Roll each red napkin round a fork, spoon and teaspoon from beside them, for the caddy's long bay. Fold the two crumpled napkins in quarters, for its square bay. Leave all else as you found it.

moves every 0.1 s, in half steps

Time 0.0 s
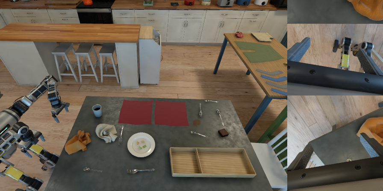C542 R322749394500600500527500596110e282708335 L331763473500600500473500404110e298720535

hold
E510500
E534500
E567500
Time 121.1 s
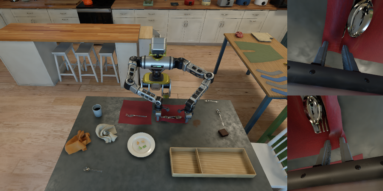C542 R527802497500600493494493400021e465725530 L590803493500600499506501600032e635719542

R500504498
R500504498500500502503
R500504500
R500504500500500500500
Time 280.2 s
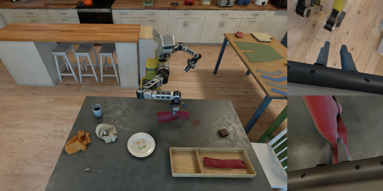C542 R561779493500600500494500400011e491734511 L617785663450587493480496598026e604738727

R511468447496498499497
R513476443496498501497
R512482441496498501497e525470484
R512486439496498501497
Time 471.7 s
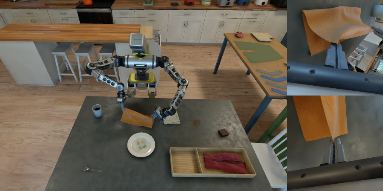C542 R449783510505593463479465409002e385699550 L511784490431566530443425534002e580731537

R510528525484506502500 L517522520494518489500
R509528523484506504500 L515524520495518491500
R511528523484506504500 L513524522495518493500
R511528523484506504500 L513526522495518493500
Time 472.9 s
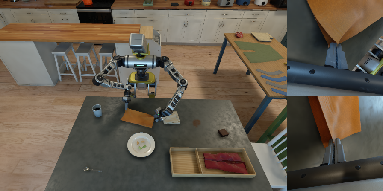C542 R453798521493575434476435428002e398720539 L519798502455579543449438560002e580731536

L500502500
hold
hold
hold
R500500500500500500516 L500500500500500500516
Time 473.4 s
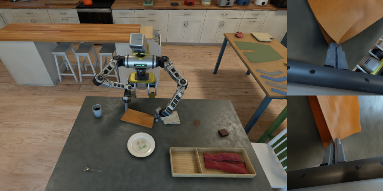C542 R454798521493575434476434429002e398720539 L519798502455578543449438560002e580731536

hold
hold
hold
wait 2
R501500506 L505498503
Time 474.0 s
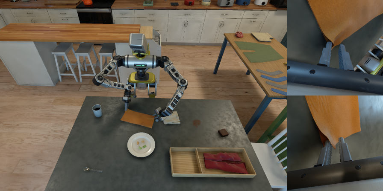C542 R453798521493575434476434429018e398720539 L519798502455578543449438560018e580731536

R504498514 L512498510
R507496521 L516500514
R507494521 L516500516
R507492519 L518498516
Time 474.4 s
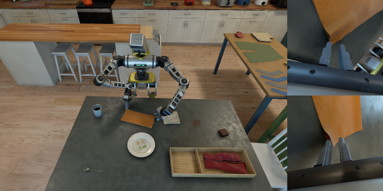C542 R455797525493575434476434429018e400721538 L522798505455579543449438560018e583731539

R506490517 L518498516
R507484519 L518494516
R505476520 L520484515
R504466518 L525470519
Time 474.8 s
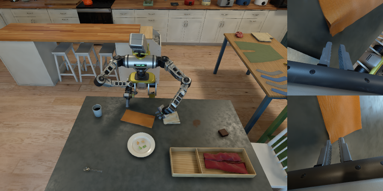C542 R456793529493575434476434429018e401721538 L526796508455579543449438560018e588730542

R506456513500502500500 L531456522498500498500
R505462507500504500500 L527458516
R503482504 L511478509
hold
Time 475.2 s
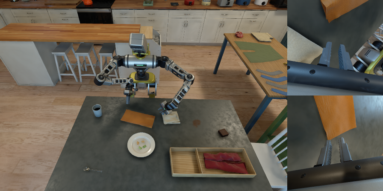C542 R457786531491575434474434429018e402718537 L531788512456579542449440561018e595726546

hold
hold
R503488495501512494532 L513484506498502498500
R509478493500526488500e509498495 L528466512493504495500
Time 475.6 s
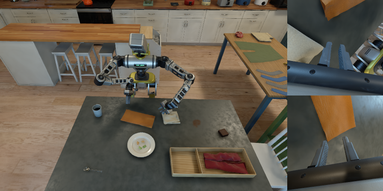C542 R457785530490575435467436431049e402718537 L533786513457580541449441562018e595725547

R513474490500530486500e513496494 L536454515491504493500e532466528
R516472486502530486500e519486493 L541450516493502495500
R520474483502530486500e525474488 L543446516493502495500
R522476483500530486500e529470488 L545446518493504493500e517488518
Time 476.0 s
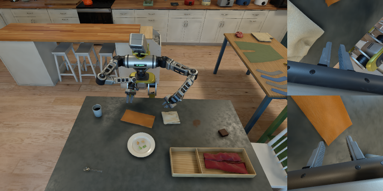C542 R461779527483577439446441440050e406715535 L542775516462585537448447567018e603718554

R522480481500528486500e527474490 L545446518491504493500e529478536
R520486481500528486500e519486493 L543448518491502495500
R520490481500528484500 L543452518491504495500
R519494479497526482500 L543456516491506493500
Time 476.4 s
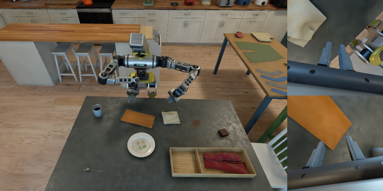C542 R466776523480579443427449454050e410712534 L552764520466589531447455572018e608714562

R521494475495526480500 L543456516491506491500
R521494475495526480500 L545456518491506491500
R522494473495526480500 L547456518491506491500
R522496473497526480500 L547456518491506491500
